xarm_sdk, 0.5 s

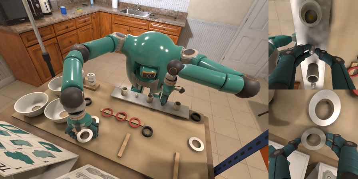R 642 -128 911, 0 1 -100, -51 86 1, 69, tips 0 -44 146, 12 43 147, -12 42 147. L 308 165 935, -1 1 -100, 100 -2 -1, 8, tips 0 12 145, 12 -13 147, -12 -13 147. Base. Camera 864 139 1462, -73 -20 -65, -35 93 9
right.set_servo_cartesian([641.7, -128.2, 911.4, 179.6, 0.1, -149.0])
right.set_gripper_position(464)
right.move_thumb(0.0, -43.5, 145.8)
right.move_index(11.5, 43.0, 147.2)
right.move_middle(-11.5, 42.0, 147.0)
left.set_servo_cartesian([308.2, 165.3, 934.8, -179.3, -0.7, 88.7])
left.set_gripper_position(53)
left.move_thumb(0.0, 12.1, 144.8)
left.move_index(11.5, -12.9, 146.6)
left.move_middle(-11.5, -12.7, 146.6)
base.move(0.0, 0.0, 0.0)

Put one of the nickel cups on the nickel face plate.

right.set_servo_cartesian([641.6, -127.9, 915.1, 179.6, 0.1, -149.0])
right.set_gripper_position(302)
right.move_thumb(0.0, -23.3, 141.9)
right.move_index(11.5, 27.0, 144.7)
right.move_middle(-11.5, 26.8, 144.5)
left.set_servo_cartesian([308.5, 165.5, 930.8, -179.3, -0.7, 88.7])
left.set_gripper_position(0)
left.move_thumb(0.0, 1.4, 140.6)
left.move_index(11.5, -5.2, 143.9)
left.move_middle(-11.5, -3.5, 143.4)
base.move(0.0, 0.1, 0.0)
